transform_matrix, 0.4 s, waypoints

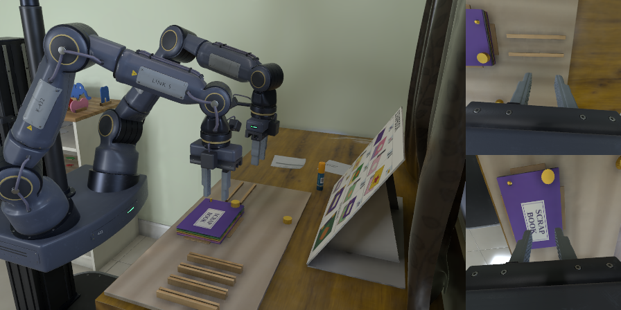R 506 -50 100, 0 0 -100, 100 -6 0, 36. L 544 157 120, -7 2 -100, 7 100 2, 36. Base. Camera 837 -817 510, -33 88 -35, 93 36 1
right matrix: 0.055 0.998 -0.005 0.506 0.998 -0.055 -0.001 -0.050 -0.001 -0.005 -1.000 0.100; gripper: 0.036
left matrix: -0.995 0.070 -0.071 0.544 0.068 0.997 0.024 0.157 0.072 0.019 -0.997 0.120; gripper: 0.036
base: 0.000 0.000 0.000

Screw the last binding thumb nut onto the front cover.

right matrix: 0.056 0.998 -0.008 0.474 0.998 -0.056 -0.003 -0.177 -0.004 -0.008 -1.000 0.140
left matrix: -0.999 0.030 -0.023 0.627 0.030 1.000 0.008 0.058 0.023 0.007 -1.000 0.082
